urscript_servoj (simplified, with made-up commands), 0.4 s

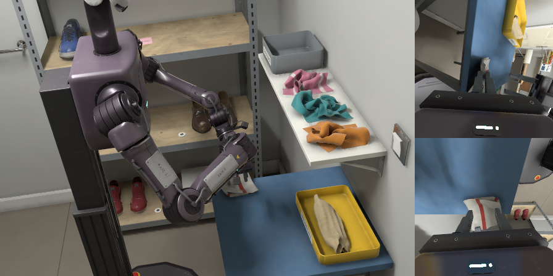R joints 26 23 -49 97 -74 -45 35, 401 3 94, 9 34 -94, -100 0 -9, 50. L joints 10 49 -41 90 -40 9 -77, 432 125 62, 25 -77 -59, 6 -59 80, 5. Torso joints 857. Base. Camera 240 -1318 1207, 4 82 -57, 99 -12 -9
right: servoj([0.4550, 0.4086, -0.8531, 1.6933, -1.2882, -0.7781, 0.6065])
right: rq_move(138)
left: servoj([0.1659, 0.8515, -0.7200, 1.5757, -0.6933, 0.1624, -1.3443])
left: rq_move(243)
set_torso([0.857])
set_base([0.000, 0.000, 0.0000])

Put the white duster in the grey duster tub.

left: servoj([0.2489, 0.9230, -0.7324, 1.8349, -0.8117, -0.2174, -1.1742])
left: rq_move(239)
set_base([0.000, 0.000, 0.0003])
